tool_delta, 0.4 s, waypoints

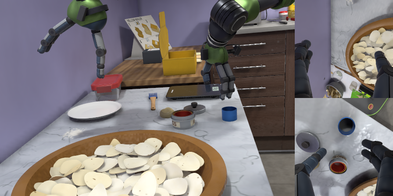R 184 266 931, -1 100 0, 39 1 -92, 73, tips 0 -45 145, 12 44 147, -12 45 147. L -189 101 748, -47 88 9, 86 48 -16, 126, tips 0 75 145, 12 -74 147, -12 -74 147. Base. Camera 364, -3 28 96, 99 10 0

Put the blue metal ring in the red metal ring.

R538511527499500494501t500500500i500501500m500501500 L500499501 B500500500
